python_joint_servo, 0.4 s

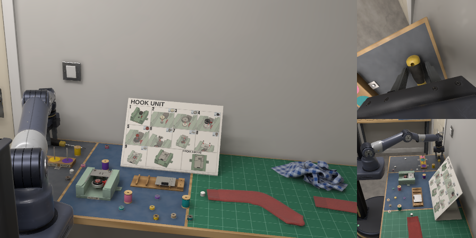R joints -17 83 15 -3 77 116, 737 202 26, 9 -2 -100, 99 -14 9, 47. Torso joints 547. Base. Camera -907 -490 814, 93 6 -36, 8 -99 6
arm.servo_j([-0.303, 1.448, 0.265, -0.046, 1.345, 2.027])
arm.gripper.move(0.047)
torso.move(0.547)
base.move(0.000, 0.000, 0.000)

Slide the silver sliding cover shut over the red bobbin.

arm.servo_j([-0.276, 1.282, 0.397, -0.012, 1.441, 1.988])
arm.gripper.move(0.024)
